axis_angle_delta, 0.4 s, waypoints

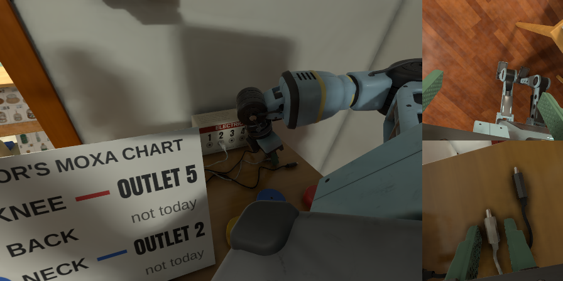R 304 -529 815, -28 -36 -89, -80 60 1, 28. L 388 294 1154, 0 0 -100, 0 -100 0, 110. Base. Head -54 36. Camera 205 -71 1187, 47 -66 -58, -81 -58 0

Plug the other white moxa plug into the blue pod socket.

right position: 0.0 0.0 -0.2; rotation: 0.96 0.05 0.28 0.1; gripper: 0.0
left position: 0.0 0.0 0.0
base: 0.0 0.0 0.0
